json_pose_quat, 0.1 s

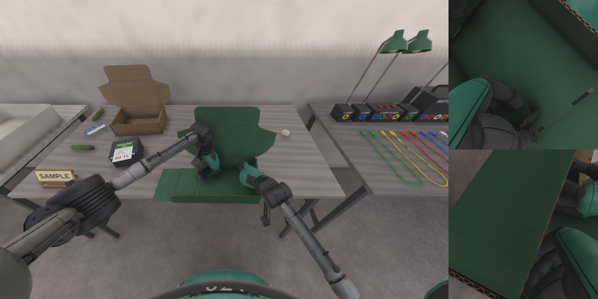R 481 -120 836, 71 -38 -60, 37 92 -14, 25, tips 5 14 125, 22 55 123, 2 53 120, -13 80 121, -27 81 109. L 501 99 824, 10 55 -83, 6 83 56, 22, tips 24 -47 121, 23 -67 124, 3 -100 125, -11 -105 122, -29 -103 103. Base. Head 0 43. Camera 102 1 1377, 70 0 -72, 0 -100 0
{"right": {"position": [0.481, -0.120, 0.836], "rotation": [0.426, 0.140, 0.882, -0.146], "gripper": 0.025, "thumb": [0.005, 0.014, 0.125], "index": [0.022, 0.055, 0.123], "middle": [0.002, 0.053, 0.120], "ring": [-0.013, 0.080, 0.121], "little": [-0.027, 0.081, 0.109]}, "left": {"position": [0.501, 0.099, 0.824], "rotation": [0.041, 0.044, 0.955, 0.292], "gripper": 0.022, "thumb": [0.024, -0.047, 0.121], "index": [0.023, -0.067, 0.124], "middle": [0.003, -0.100, 0.125], "ring": [-0.011, -0.105, 0.122], "little": [-0.029, -0.103, 0.103]}, "base": [0.000, 0.000, 0.000], "head": [0.000, 0.750]}

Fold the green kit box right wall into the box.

{"right": {"position": [0.483, -0.126, 0.827], "rotation": [0.416, 0.148, 0.885, -0.147], "gripper": 0.009, "thumb": [0.013, 0.027, 0.125], "index": [0.021, 0.048, 0.120], "middle": [0.005, 0.042, 0.114], "ring": [-0.012, 0.079, 0.121]}, "left": {"position": [0.498, 0.101, 0.813], "rotation": [0.026, 0.052, 0.943, 0.327], "gripper": 0.006, "thumb": [0.022, -0.073, 0.106], "index": [0.021, -0.042, 0.115], "middle": [0.011, -0.104, 0.126], "ring": [-0.011, -0.112, 0.121], "little": [-0.028, -0.103, 0.103]}}
